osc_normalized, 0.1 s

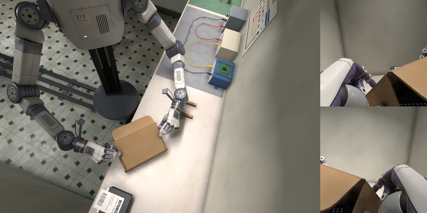R 657 -91 937, 21 75 -63, 75 29 59, 23, tips 15 21 124, 15 74 125, 6 43 73, -10 40 65, -21 39 59. L 648 130 935, 26 -73 -63, -77 23 -59, 20, tips 14 -22 124, 15 -71 125, 7 -44 71, -10 -41 63, -21 -40 58. Base. Camera 831 -33 1720, -36 26 -90, 39 91 10

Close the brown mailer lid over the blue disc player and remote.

[0.002, 0.000, 0.002, 0.000, 0.000, 0.000, 0.97, -0.002, -0.020, 0.006, 0.002, 0.020, 0.007, 0.000, 0.000, -0.008, 0.000, 0.000, -0.007, 0.000, 0.000, 0.000, 0.000, 0.000, 0.000, 0.000, 0.000, 0.000, 0.59, 0.000, 0.000, 0.000, 0.000, 0.000, 0.000, 0.000, 0.000, 0.000, 0.000, 0.000, 0.000, 0.000, 0.000, 0.000, 0.000, 0.000, 0.000]
